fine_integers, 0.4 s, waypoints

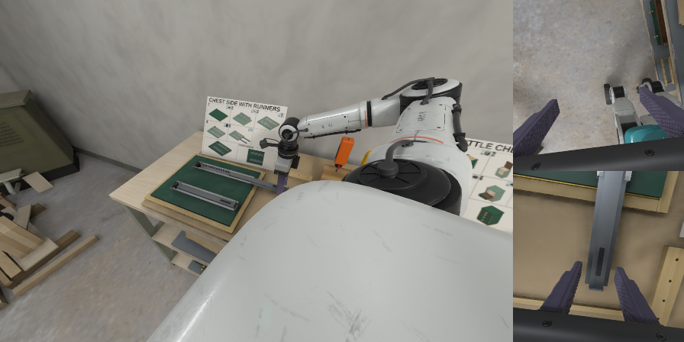R 283 -536 848, 1 0 -100, 17 -99 0, 52. L 330 239 1146, 0 0 -100, 0 -100 0, 128. Base. Head -58 41. Camera 115 -71 1358, 40 -64 -66, -85 -53 0
28299,-53631,84758,31261,2647,86,5241,33001,23941,114578,31408,28,-10,12800,0,0,0,-10103,7197

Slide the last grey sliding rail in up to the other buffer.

23757,-54374,85141,31295,2639,-18,5241,33011,23939,114601,31409,24,6,12800,-1,-1,0,-10099,7197
